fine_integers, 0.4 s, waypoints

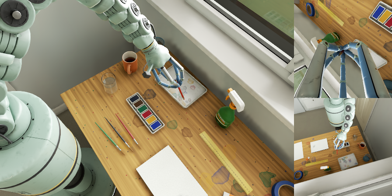R 337 -505 245, -13 -58 -81, 91 25 -32, 4, tips 0 -6 191, 7 -2 192, 6 8 190, -5 7 190, -7 -2 191. Camera -154 -458 975, 49 8 -87, 16 -99 0
33709,-50457,24473,15789,22918,-8397,376,0,-642,19073,693,-225,19159,571,785,18956,-477,656,19042,-651,-211,19145

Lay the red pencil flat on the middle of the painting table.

20011,-56879,22700,21105,19114,-8803,0,0,411,18580,-953,325,18373,-228,-13,18468,221,-640,18440,935,351,18332
